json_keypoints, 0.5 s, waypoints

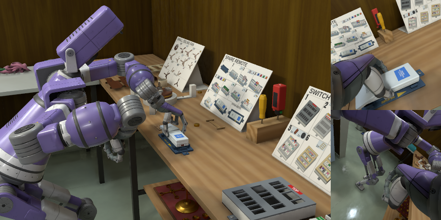R 168 -439 138, 0 0 -100, -17 99 0, 0, tips 18 40 104, 21 52 106, 7 45 61, -10 44 55. L 507 -111 48, -1 -22 -98, -100 0 1, 48, tips 14 -11 125, 24 -74 125, 6 -75 125, -10 -44 56. Base. Camera -75 -1527 696, 34 88 -34, 93 -37 -3
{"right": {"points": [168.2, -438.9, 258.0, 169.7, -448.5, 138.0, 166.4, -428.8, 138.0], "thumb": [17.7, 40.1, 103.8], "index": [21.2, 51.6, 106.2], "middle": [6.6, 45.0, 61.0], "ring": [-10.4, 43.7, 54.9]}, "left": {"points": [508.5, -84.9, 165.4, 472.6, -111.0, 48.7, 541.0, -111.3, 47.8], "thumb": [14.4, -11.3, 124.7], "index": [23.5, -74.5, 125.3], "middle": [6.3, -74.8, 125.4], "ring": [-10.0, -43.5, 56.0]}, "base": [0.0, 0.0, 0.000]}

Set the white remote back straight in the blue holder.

{"right": {"points": [168.1, -438.8, 258.0, 169.7, -448.5, 138.0, 166.3, -428.8, 138.0], "thumb": [20.6, 59.2, 91.3], "index": [24.0, 34.9, 92.6], "middle": [6.6, 44.1, 65.7], "ring": [-10.3, 41.5, 58.7]}, "left": {"points": [508.3, -84.6, 157.1, 480.1, -111.3, 40.5, 533.6, -111.3, 39.8], "thumb": [15.3, -36.5, 120.7], "index": [22.5, -63.3, 123.3], "middle": [5.9, -61.1, 120.8], "ring": [-10.0, -43.6, 56.0]}, "base": [-0.1, -0.1, 0.000]}
